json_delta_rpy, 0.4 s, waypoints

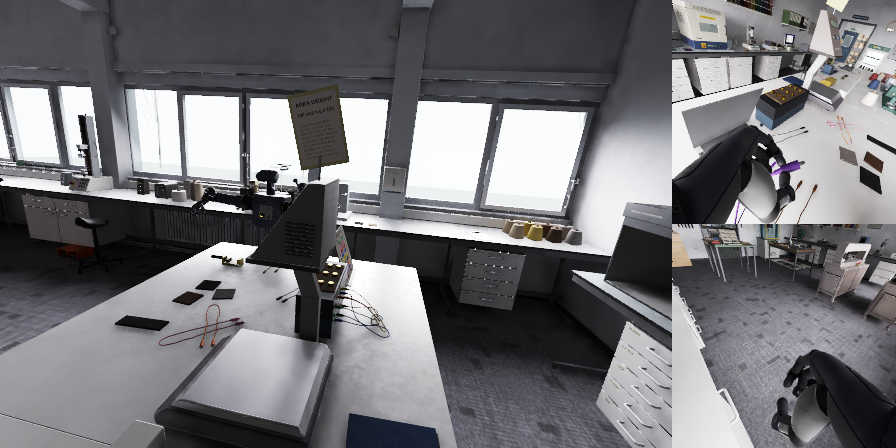R 459 -360 222, 31 37 -88, 64 -76 -10, 6, tips 17 32 107, 18 63 108, 6 43 74, -10 40 66, -21 39 60. L 418 404 372, 64 -35 -68, -43 -90 7, 1, tips 17 -35 106, 18 -57 108, 6 -45 62, -10 -43 56, -22 -42 51. Base. Camera 2051 1249 761, -92 -30 -25, -33 94 7

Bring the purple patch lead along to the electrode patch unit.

{"right": {"position": {"x": 0.1, "y": -0.1, "z": 0.0}, "thumb": {"thumb_x": 0.1, "thumb_y": 0.1, "thumb_z": 0.0}, "index": {"index_x": -0.1, "index_y": -0.4, "index_z": -0.1}, "middle": {"middle_x": -0.2, "middle_y": 0.5, "middle_z": -0.1}, "ring": {"ring_x": 0.0, "ring_y": 0.1, "ring_z": 0.0}, "little": {"little_x": 0.3, "little_y": -0.1, "little_z": 0.0}}, "left": {"position": {"x": -24.9, "y": -28.1, "z": 105.4}, "rotation": {"roll": -5.9, "pitch": -7.0, "yaw": 0.9}, "grip": 0.00, "thumb": {"thumb_x": 1.1, "thumb_y": -8.5, "thumb_z": -4.1}, "index": {"index_x": 1.9, "index_y": 8.3, "index_z": -4.6}, "middle": {"middle_x": 0.0, "middle_y": -0.1, "middle_z": 0.0}, "ring": {"ring_x": -0.2, "ring_y": -0.3, "ring_z": -0.2}, "little": {"little_x": 0.6, "little_y": 0.5, "little_z": 0.3}}}
